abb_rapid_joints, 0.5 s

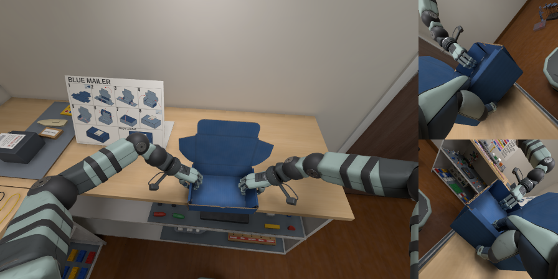R joints 95 36 48 92 15 -23 -114, 468 -109 847, -1 6 -100, 3 100 6, 24, tips 13 24 104, 18 60 105, 4 61 105, -11 62 102. L joints 59 40 111 85 63 -7 -141, 469 114 845, -1 -4 -100, -4 100 -4, 4, tips 13 -34 101, 17 -50 103, 3 -51 103, -10 -60 101. Torso joints 781. Base. Head 6 49. Camera 133 8 1512, 66 7 -75, 11 -99 0
T_ROB_R: MoveAbsJ [95.1,36.4,47.9,92.2,14.7,-22.9,-114.4], vmax, fine, tool0;
T_ROB_R: g_MoveTo 24.4;
T_ROB_R: Set_thumb [12.6,23.5,104.0];
T_ROB_R: Set_index [17.6,60.0,104.7];
T_ROB_R: Set_middle [3.9,61.1,104.7];
T_ROB_R: Set_ring [-10.8,61.7,102.4];
T_ROB_L: MoveAbsJ [59.4,40.0,110.9,85.1,62.7,-7.4,-140.9], vmax, fine, tool0;
T_ROB_L: g_MoveTo 4.2;
T_ROB_L: Set_thumb [13.1,-33.5,101.4];
T_ROB_L: Set_index [17.1,-50.0,103.4];
T_ROB_L: Set_middle [3.2,-50.6,103.1];
T_ROB_L: Set_ring [-10.0,-60.3,101.3];
Set_torso [780.9];
Set_base [0.0,0.0,0.0];
Set_head [6.0,48.5];

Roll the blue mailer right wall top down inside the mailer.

T_ROB_R: MoveAbsJ [95.0,36.3,48.0,92.2,14.7,-22.9,-114.3], vmax, fine, tool0;
T_ROB_R: g_MoveTo 0.0;
T_ROB_R: Set_thumb [16.1,55.8,90.1];
T_ROB_R: Set_index [17.4,42.1,100.4];
T_ROB_R: Set_middle [3.9,49.0,102.2];
T_ROB_R: Set_ring [-10.0,54.2,101.4];
T_ROB_L: MoveAbsJ [59.3,40.1,111.0,85.2,62.5,-7.7,-140.9], vmax, fine, tool0;
T_ROB_L: g_MoveTo 0.0;
T_ROB_L: Set_thumb [16.1,-58.4,89.2];
T_ROB_L: Set_index [17.1,-37.0,99.4];
T_ROB_L: Set_middle [4.1,-44.1,102.2];
T_ROB_L: Set_ring [-9.9,-54.7,101.3];
Set_base [0.0,-0.1,0.0];
